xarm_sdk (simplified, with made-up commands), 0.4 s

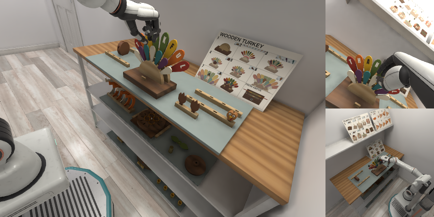R 633 93 1095, 41 10 -91, 89 17 42, 11, tips 23 70 172, 30 102 178, 6 103 178, -14 57 94, -31 56 85. Base. Camera 253 -458 1297, 54 54 -65, 77 -62 12
arm.set_servo_cartesian([632.8, 93.1, 1094.7, 155.1, -0.9, 101.3])
arm.set_gripper_position(66)
arm.move_thumb(23.1, 70.4, 171.6)
arm.move_index(29.7, 102.0, 178.0)
arm.move_middle(5.6, 102.5, 177.7)
arm.move_ring(-14.0, 57.2, 94.0)
arm.move_little(-30.6, 55.7, 85.0)
base.move(0.0, 0.0, 0.0)

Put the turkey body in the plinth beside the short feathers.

arm.set_servo_cartesian([623.5, 91.8, 1099.9, 155.4, -0.9, 101.4])
arm.set_gripper_position(71)
arm.move_thumb(23.1, 69.5, 171.6)
arm.move_index(29.6, 102.3, 178.0)
arm.move_middle(6.0, 102.4, 177.8)
arm.move_ring(-14.1, 57.3, 94.2)
arm.move_little(-30.4, 55.7, 85.0)
base.move(0.1, 0.2, 0.0)
